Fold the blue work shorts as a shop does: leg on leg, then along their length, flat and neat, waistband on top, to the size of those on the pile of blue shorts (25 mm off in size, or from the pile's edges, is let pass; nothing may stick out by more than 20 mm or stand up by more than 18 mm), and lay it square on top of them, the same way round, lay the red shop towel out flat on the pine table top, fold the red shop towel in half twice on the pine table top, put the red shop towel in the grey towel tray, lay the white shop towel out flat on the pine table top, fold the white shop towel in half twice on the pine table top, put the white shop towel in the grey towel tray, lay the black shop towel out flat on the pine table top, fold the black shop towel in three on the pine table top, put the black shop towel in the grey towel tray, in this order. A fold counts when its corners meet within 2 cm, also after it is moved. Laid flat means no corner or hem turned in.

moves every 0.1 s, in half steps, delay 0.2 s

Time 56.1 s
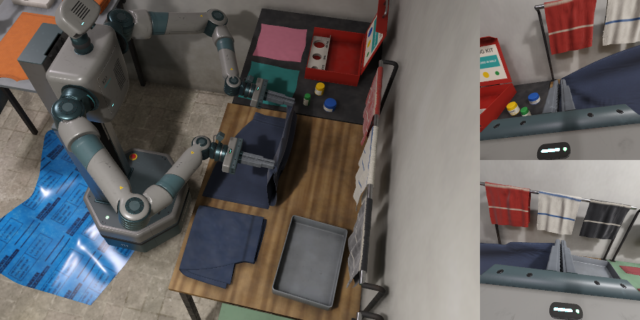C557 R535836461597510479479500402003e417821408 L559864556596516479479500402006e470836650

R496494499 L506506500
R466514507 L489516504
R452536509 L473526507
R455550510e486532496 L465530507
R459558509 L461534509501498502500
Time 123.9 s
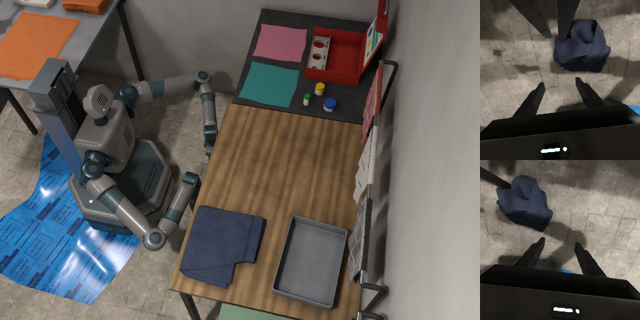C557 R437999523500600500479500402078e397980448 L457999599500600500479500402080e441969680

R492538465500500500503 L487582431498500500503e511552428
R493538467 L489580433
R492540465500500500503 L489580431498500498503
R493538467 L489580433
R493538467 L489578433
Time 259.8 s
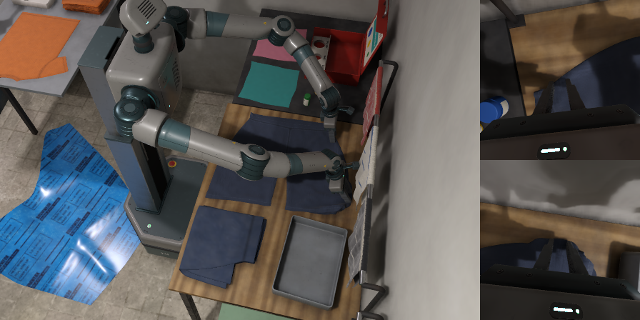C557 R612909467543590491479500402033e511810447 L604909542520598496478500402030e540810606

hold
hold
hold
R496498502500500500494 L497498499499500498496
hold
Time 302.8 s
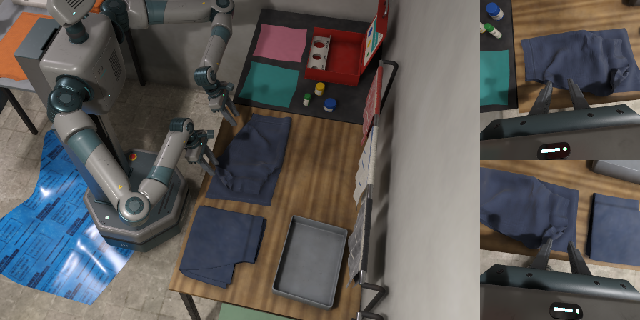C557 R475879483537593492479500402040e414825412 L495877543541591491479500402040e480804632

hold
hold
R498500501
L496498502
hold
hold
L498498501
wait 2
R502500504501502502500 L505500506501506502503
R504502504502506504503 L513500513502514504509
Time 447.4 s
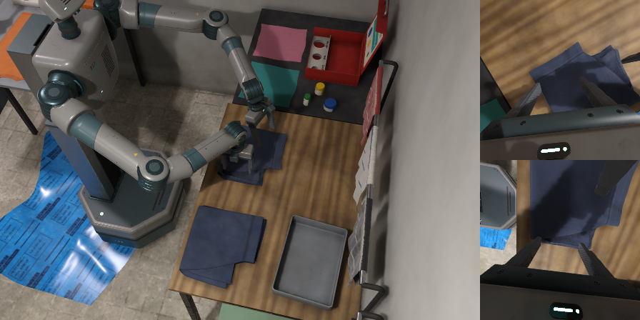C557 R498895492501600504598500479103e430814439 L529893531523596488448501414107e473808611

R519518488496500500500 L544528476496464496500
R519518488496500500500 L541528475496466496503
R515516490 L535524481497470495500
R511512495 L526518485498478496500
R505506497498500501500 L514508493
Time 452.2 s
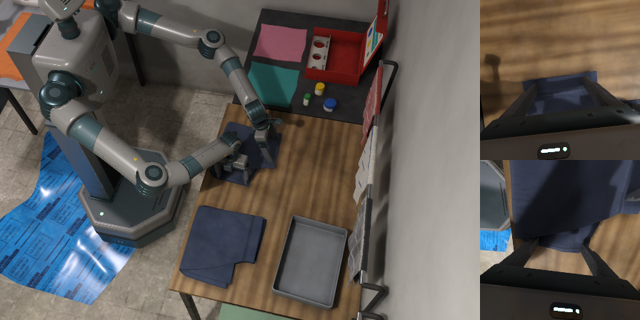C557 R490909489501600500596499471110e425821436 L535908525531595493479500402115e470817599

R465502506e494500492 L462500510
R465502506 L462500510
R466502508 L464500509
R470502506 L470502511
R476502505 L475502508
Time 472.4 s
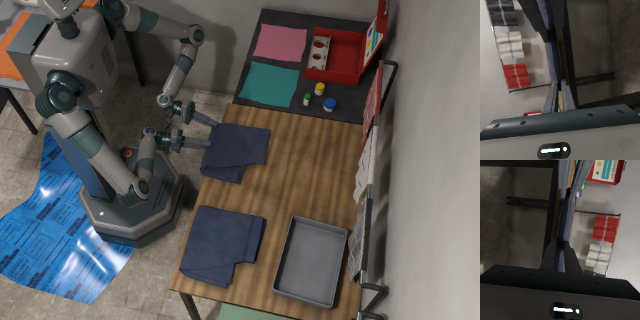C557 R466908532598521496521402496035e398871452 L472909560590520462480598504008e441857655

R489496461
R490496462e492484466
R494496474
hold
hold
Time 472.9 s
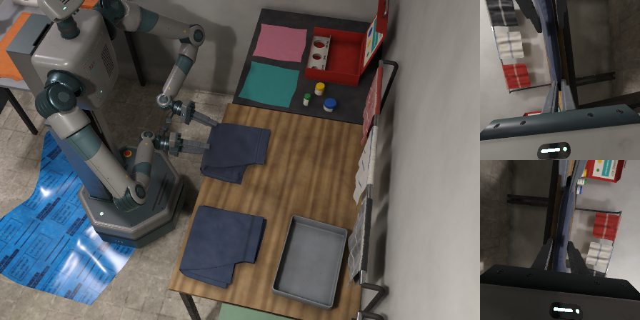C557 R464908525598521496521402496038e396869446 L472909560590520462480598504008e441857655

hold
R497498499499500498492
R497500499
R497500499500500500490
R498502501
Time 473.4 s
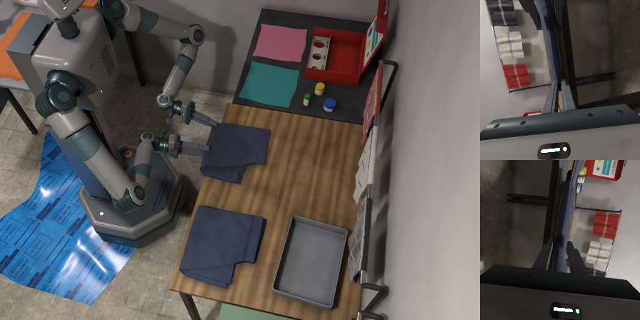C557 R464908523598520496520402496030e395869445 L472909560590520462480598504008e441857655

hold
hold
hold
hold
hold
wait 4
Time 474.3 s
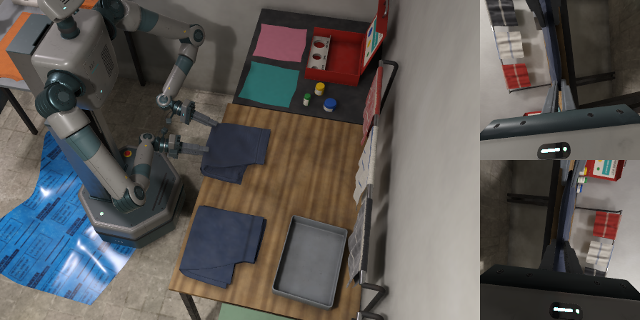C557 R464908523598521496521402496020e395869445 L472909560590520462480598504008e441857655

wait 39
R497498499500500500490
hold
R497500499500500500497
hold
R500500500499500498495
R500500500499500498495
hold
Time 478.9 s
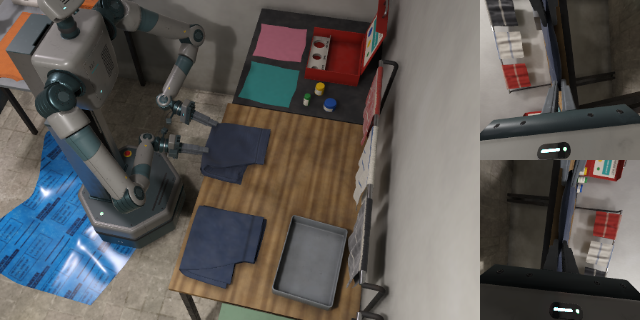C557 R464908523598521496521402496008e395869445 L472909560590520462480598504008e441857655

hold
hold
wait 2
R497498499500500500526
R496496493500500500540
R492494470
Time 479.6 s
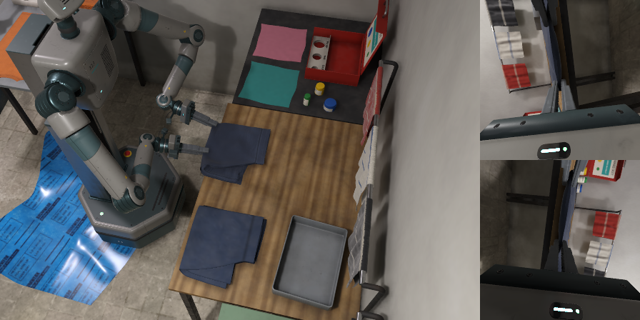C557 R464908523598520496520402496008e395869445 L472909560590520462480598504008e441857655

R488492448e485476452
R488492453
R492494470
hold
hold
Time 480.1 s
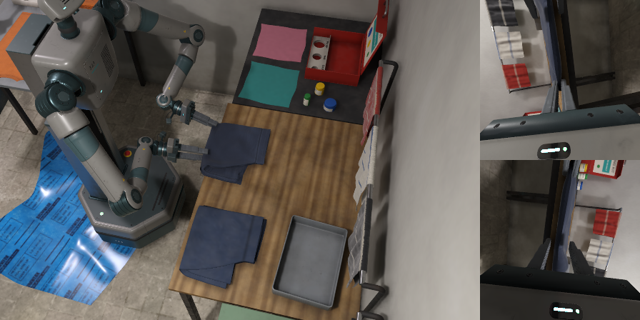C557 R463908517598520496520402496048e393866439 L472909560590520462480598504008e441857655

hold
hold
R498500501500500500489
R498502501500500500477
hold
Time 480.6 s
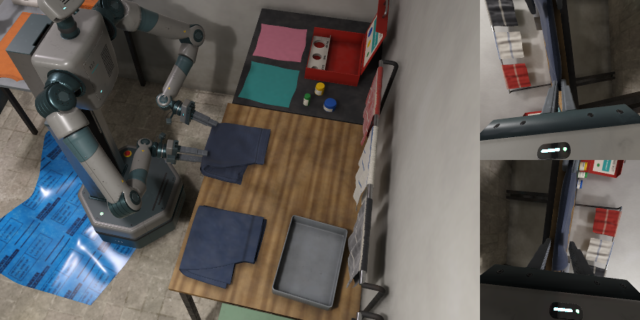C557 R463907516598520496520402496042e393866439 L472909560590520462480598504008e441857655

R498502501500500500490
R497500499500500500490
R497502499500500500493
R497502499500500500493
hold
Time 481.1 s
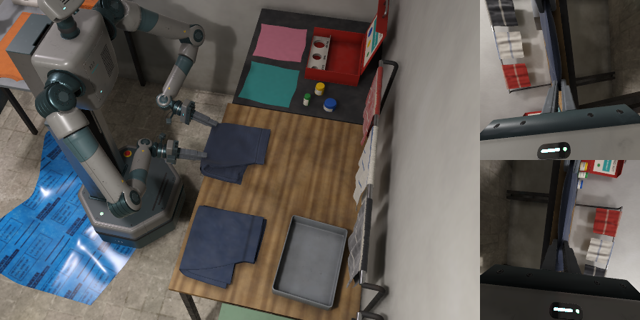C557 R463908516598520496520402496008e393866439 L472909560590520462480598504008e441857655

hold
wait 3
R500498500500500500524
R498496496500500500540
R494494474
R489492454
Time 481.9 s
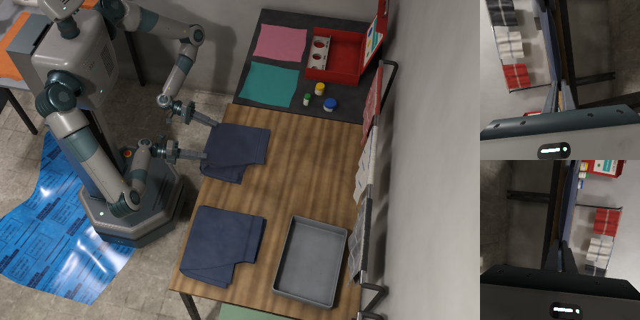C557 R462908516598520496520402496026e392866439 L472909560590520462480598504008e441857655

R489492454
hold
hold
hold
hold
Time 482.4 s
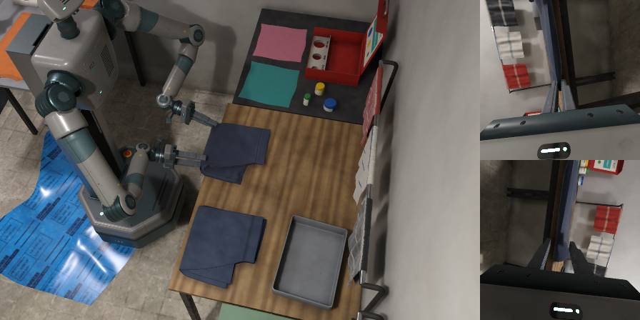C557 R461907510598520496520402496048e389863433 L472909560591520462480598505008e441857655

hold
R497500499500500500488
R497500499500500500476e507496501
R498502501
R498502501500500500490
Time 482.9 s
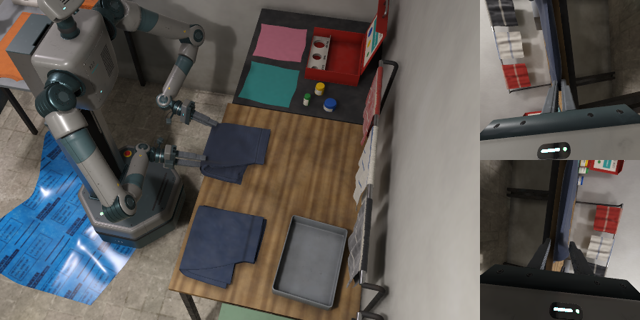C557 R461908509598520496520402496024e389863433 L472909560590520462480598504008e441857655

R498502501500500500490
R498502501500500500493
R498502501500500500493
hold
hold
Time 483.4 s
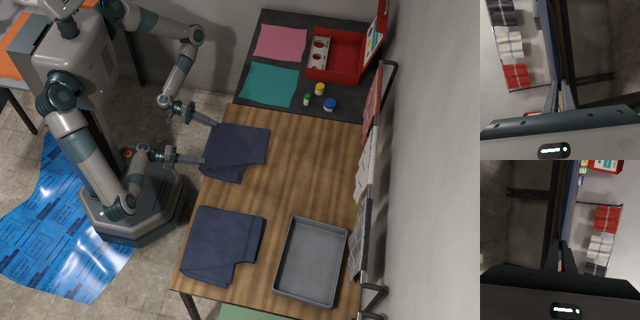C557 R461908510598520496520402496008e390863434 L472909560590520462480598504008e441857655

hold
R497498499500500500523
R498496496500500500540
R493494477
R490492458
R489494459
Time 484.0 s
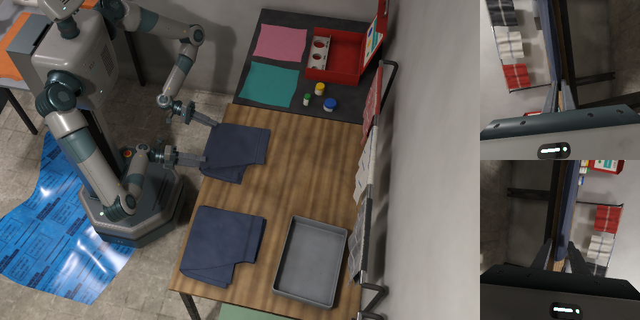C557 R461908509598521496520402496048e390863433 L472909560590520462480598504008e441857655

R492496475
hold
R499498498
hold
hold
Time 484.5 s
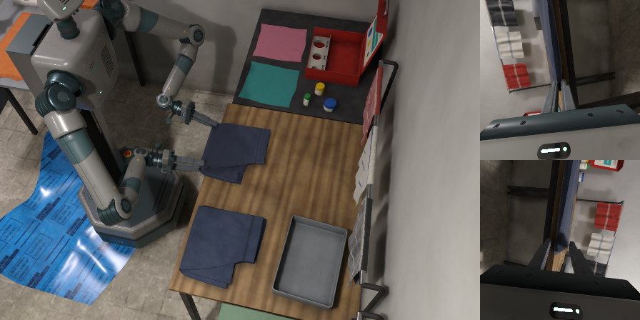C557 R460908503598521496520402496048e387861428 L472909560591520462480598504008e441857655

R498498501500500500488
R498500501500500500477
hold
R498502501500500500490
R498502501500500500490
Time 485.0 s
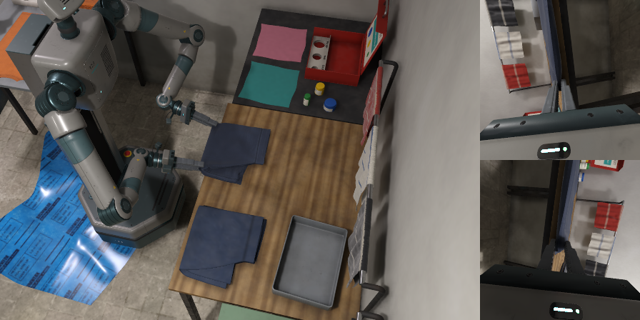C557 R460908503598521496520402496025e387861428 L472909560590520462480598504008e441857655

R498502501500500500493
R498502501500500500493
hold
hold
hold
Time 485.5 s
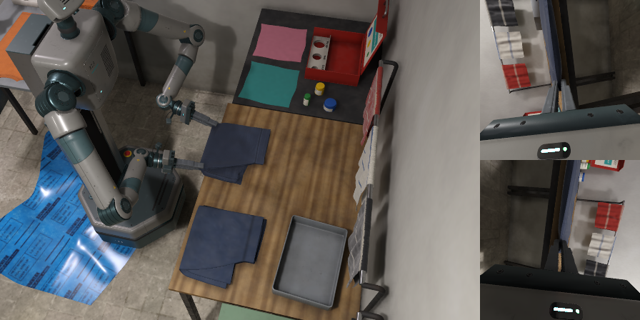C557 R460908503598521496521402496007e387861429 L472909560590520462480598504008e441857655

L498500501500500500520
L498498501
hold
hold
L499496498500500500517
L497496490
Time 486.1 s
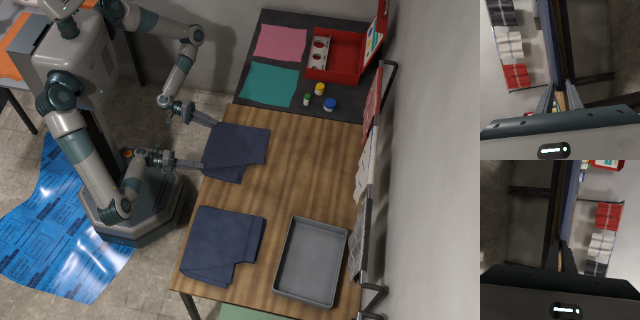C557 R460908503598521496521402496007e387861429 L472909560590520462480598504028e441857655

L493496477
L489496459e507514461
L485496443e508520445
L485496434e508524436
L483496430500500500503e503526434
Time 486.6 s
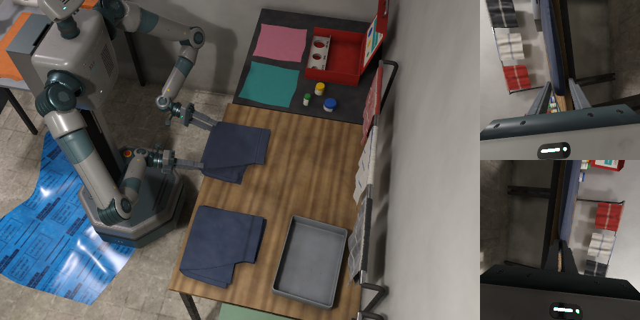C557 R460908503598521496521402496007e387861429 L471908554590520462480598505045e442859650

L482496428e501526435
L482496433e500522437
L488496453
hold
hold
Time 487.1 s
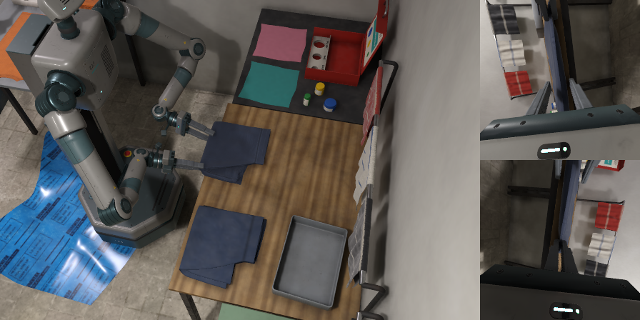C557 R460908503598521496521402496007e387861429 L468908540590520462480598504048e442865637

hold
hold
hold
hold
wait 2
L499500503500500500488
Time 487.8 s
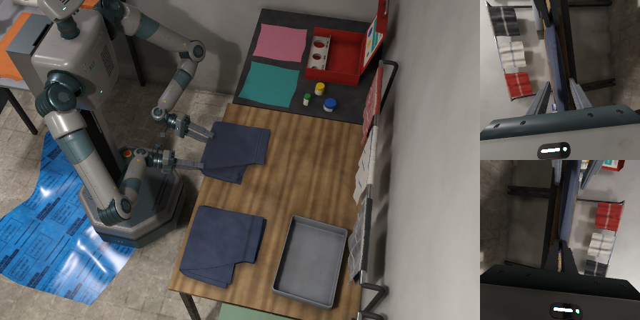C557 R460908503598521496521402496007e387861429 L468908539590520462480598505048e442865636

L499500503500500500476
L499502503
L498502501500500500490
L498502501500500500490
L498502501500500500493
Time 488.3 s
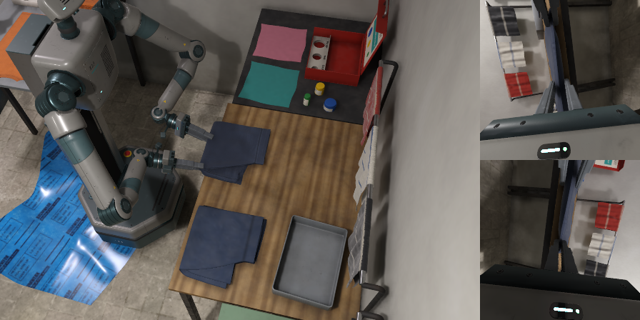C557 R460908503598521496521402496007e387861429 L468908540590520462480598505014e442865636

L498502501500500500493
hold
hold
hold
L499498503500500500524
L500496509500500500535
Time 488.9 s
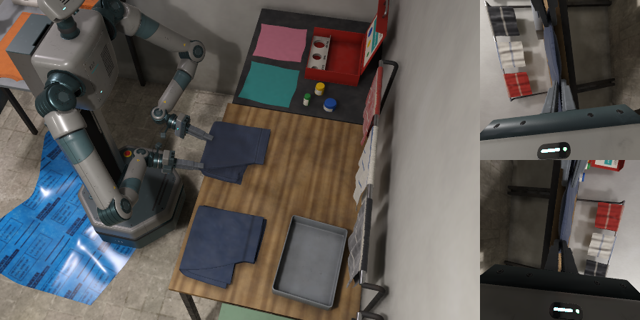C557 R460908503598521496521402496007e387861429 L468909540590520462480598505008e442865636

L504494531
L510492551
L509492549
Le505486524
L501496511
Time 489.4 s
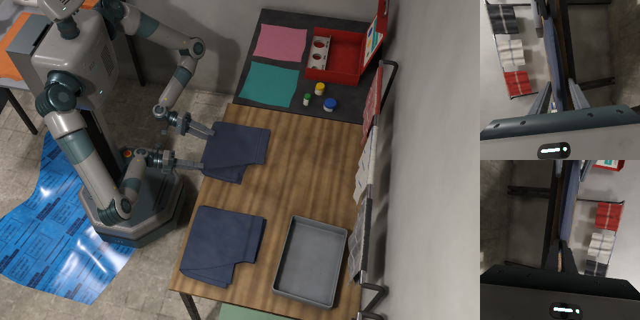C557 R460908503598521496521402496007e387861429 L469908546590521462480598505043e442863642

hold
hold
hold
L498500501499500498489
L498500501499500498478
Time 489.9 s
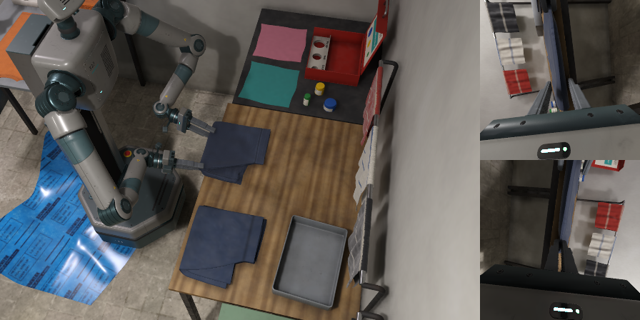C557 R460908503598521496521402496007e387861429 L469908547590521462480598505043e443862643

L498502501
L498502501500500500490
hold
L498502501500500500494
L498502501500500500494
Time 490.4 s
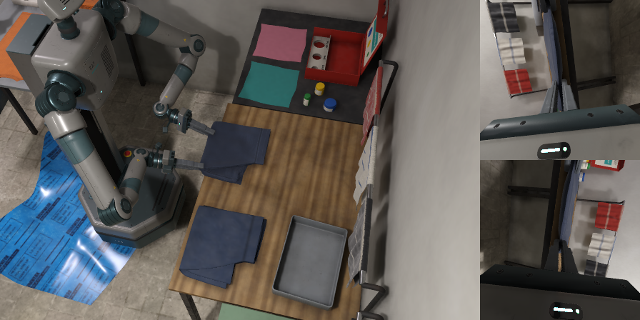C557 R460908503598521496521402496007e387861429 L469908547590520462480598504012e442862643

hold
hold
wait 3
L498498501500500500524
L501496506500500500536
L504494527
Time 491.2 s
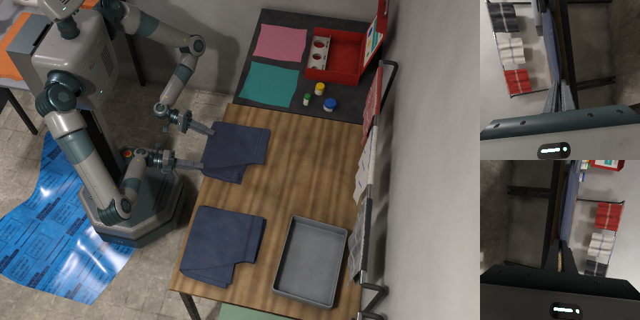C557 R460908503598521496521402496007e387861429 L469909547590520462480598504008e442863643

L510492548
L508494547
Le504484522
L500496509
hold
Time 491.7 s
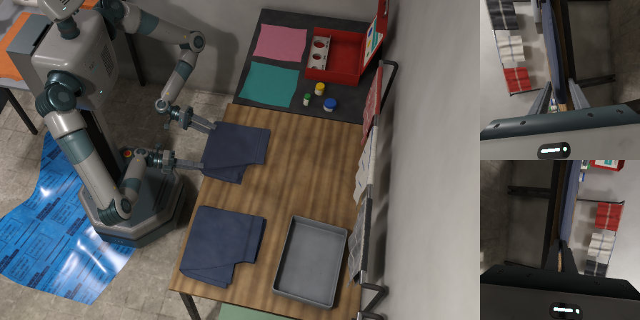C557 R460908503598521496521402496007e387861429 L471908553590520462480598504044e442860649

hold
hold
L498498501500500500489
L498500501500500500478
hold
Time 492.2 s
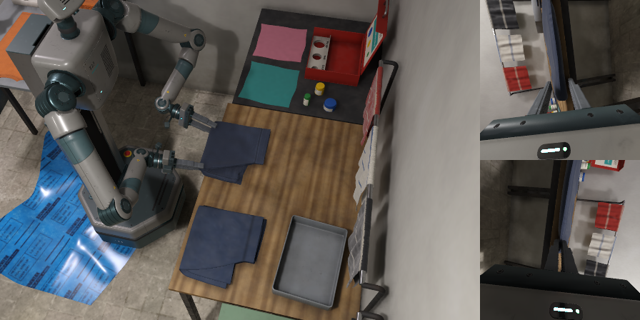C557 R460908503598521496521402496007e387861429 L471908554590520462480598504044e442859649

L498502501500500500490
hold
L498502501500500500494
L498502501500500500494
hold
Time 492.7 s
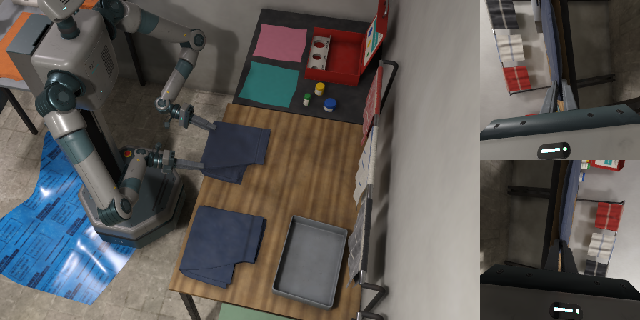C557 R460908503598521496521402496007e387861429 L471908554590520462480598504007e442860649

hold
hold
L498498501500500500523
L500498504500500500536
L503494525
L508492543
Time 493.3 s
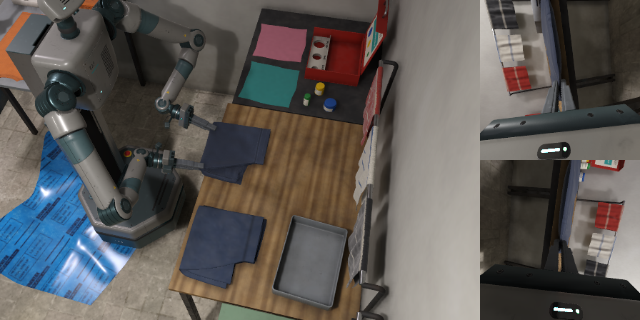C557 R460908503598521496521402496007e387861429 L471909554590520462480598504025e442860649

L508492543
hold
hold
hold
hold
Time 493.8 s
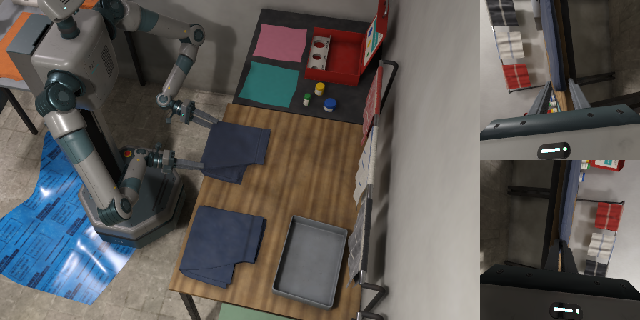C557 R460908504598521496521402496007e387861429 L472908560590520462480598504043e441857655

L498498501500500500489
L498500501500500500478
hold
L498502501500500500490
hold
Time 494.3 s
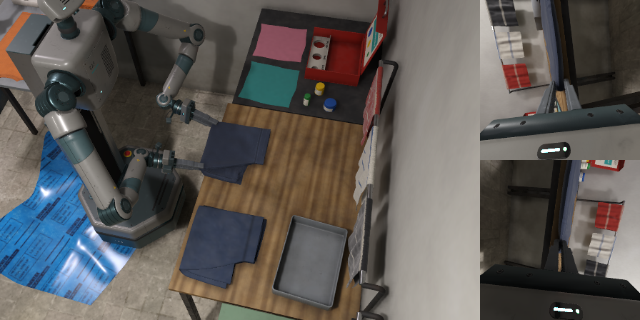C557 R460908503598521496521402496007e387861429 L472908560590520462480598504022e441857655

L498502501500500500494
L498502501500500500494
hold
hold
hold
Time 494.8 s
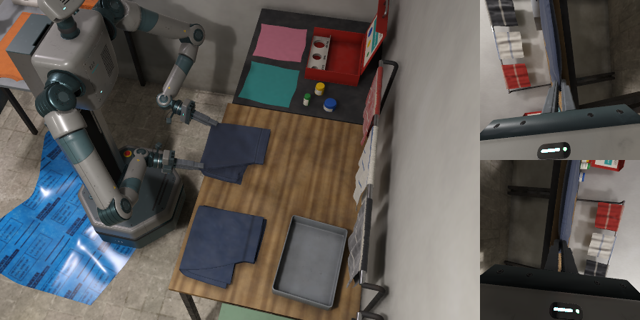C557 R460908503598521496521402496007e387861429 L472908560590520462480598504008e441857655

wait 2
R504492498503498505500 L504492498501500506500
R510482497504498512500e516472483 L510482497502502513500e521472507
R520464495506496517500e524454472 L520466495503502519500e531452514
R528452493505496520500e530444470 L526452494503504521500e538440519
R532444493505496520500e529438468 L532442493503504521500e537434520
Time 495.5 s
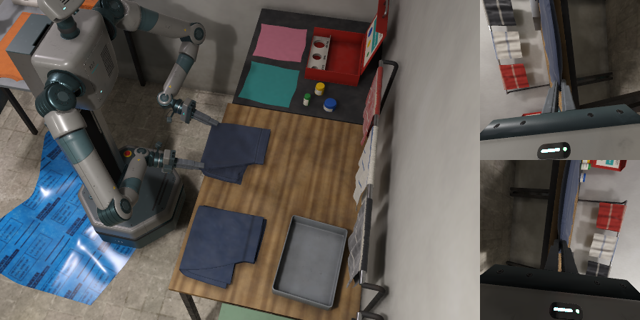C557 R461906503597526498526403494007e388858426 L474906560589525462475597505008e444854656

R534440492505496520500e530438470 L532438493503504519500e537430520
R534440492505498520500e531436473 L534440492503502521500
R534440492506498522500e535434476 L534440492504502522500
R534440492504500522500 L535440494504500522500
R535440494504500522500 L535440494504500522500
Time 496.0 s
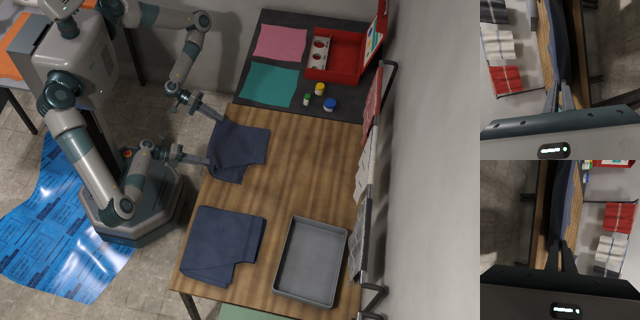C557 R468895501592540501540409491007e395845420 L481895558583539461461592509008e451840660

R535438494503500521500 L534440492503500521500
R535440494504500518500 L534440492504500518500
R534440492503500516500 L534440492504500518500e530422501
R534440492503500516500 L534438492504500518500e529420499
R536438491504500518500 L536438491504500518500e527418500
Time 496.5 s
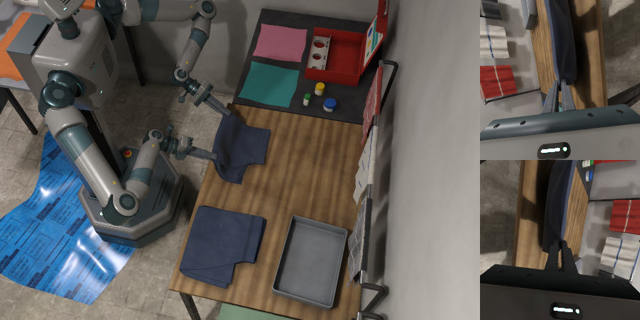C557 R476883500585553503553416489007e401831417 L488883556576552462448584512007e458826661

R536438491504500518500 L534440492504500518500e522424500
R534438492504500518500 L535440494504500518500e520422499
R534440492504500518500 L534438492503500519500e518418500
R535438494504500518500 L534438492503500519500e515422495
R534438492503500516500 L534436492502500517500
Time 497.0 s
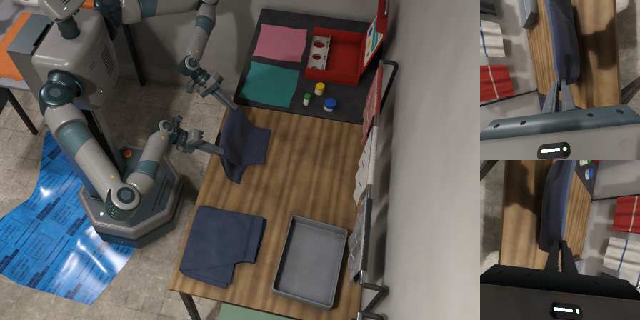C557 R484871498578563505563423486007e407816415 L496871555569563464437577514007e462809661

R535438494503500516500 L534438492503500516500
R534438492503500514500 L534436492503500514500
R534436492503500514500e518434505 L534436492503500514500
R534436492503500514500e516436505 L534436492503500514500
R534436492503500516500e519436511 L534436492503500516500
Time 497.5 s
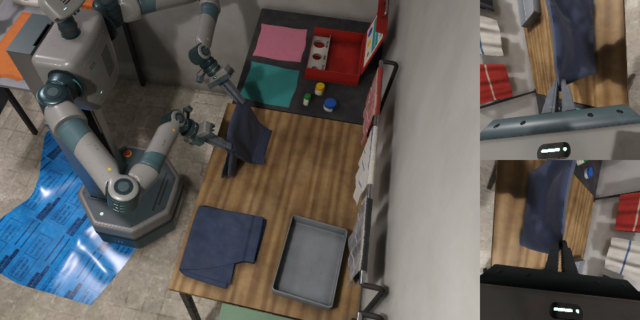C557 R492857496569572506572432485007e410803415 L505858553560572465428568516007e464795660

R532438493503500516500 L532436493503500516500
R530438494504500518500 L530438494504500518500
R529434495504500518500 L530434494504500518500
R527432496503500516500 L528432493503500516500
R526430494504500512500 L526430494502500513500e502450481
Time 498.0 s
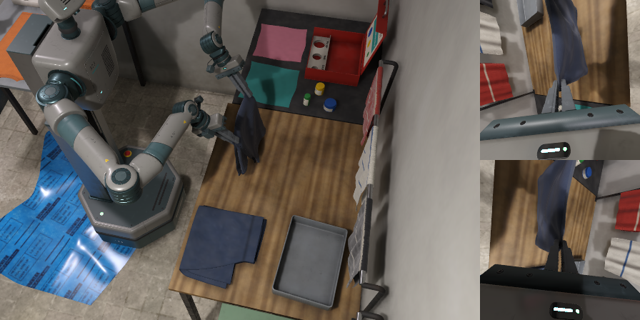C557 R499846495560579508579441483007e414790417 L511846552552579467421559518007e465782657

R524430495502500508500 L523430493501500511500e502454481
R522432496502500508500 L522430496502500508500e501454479
R516440497501500506500 L516440497502500508500
R510454497501500506500 L508454498
R504472498 L502470499
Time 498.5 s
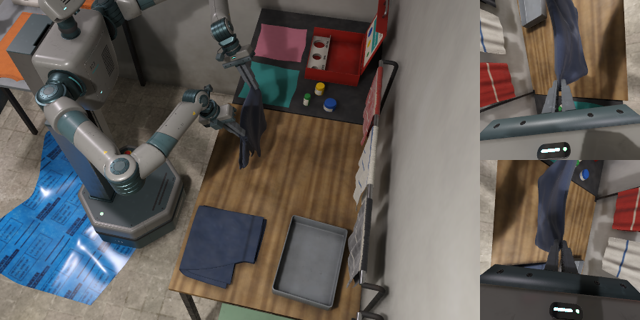C557 R504833494554584510584448482007e416781420 L516833550545584469416552519007e465772654

L498486501501500502500
L498494501
hold
hold
hold
